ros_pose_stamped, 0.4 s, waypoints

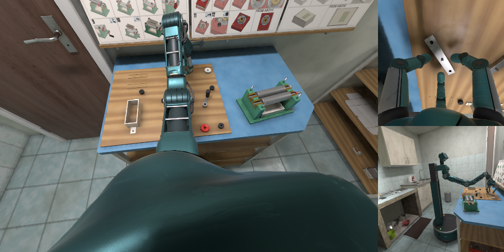R 661 -194 48, -1 0 -100, -79 62 1, 48, tips 0 -33 152, 28 16 152, -28 16 153. Base. Camera 91 -22 534, 45 -16 -88, -34 -94 0
pose: {position: {x: 0.6615, y: -0.1943, z: 0.0482}, orientation: {x: 0.437, y: -0.900, z: -0.001, w: 0.005}}
gripper: {position: 0.0477}
thumb: {thumb_x: 0.0000, thumb_y: -0.0326, thumb_z: 0.1522}
index: {index_x: 0.0277, index_y: 0.0160, index_z: 0.1523}
middle: {middle_x: -0.0275, middle_y: 0.0159, middle_z: 0.1527}
base: {forward: 0.0000, left: 0.0000, turn_left: 0.000}

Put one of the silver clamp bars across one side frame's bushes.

pose: {position: {x: 0.6631, y: -0.1944, z: 0.0245}, orientation: {x: 0.437, y: -0.900, z: 0.000, w: 0.004}}
gripper: {position: 0.0480}
thumb: {thumb_x: 0.0000, thumb_y: -0.0322, thumb_z: 0.1523}
index: {index_x: 0.0280, index_y: 0.0164, index_z: 0.1521}
middle: {middle_x: -0.0280, middle_y: 0.0157, middle_z: 0.1528}
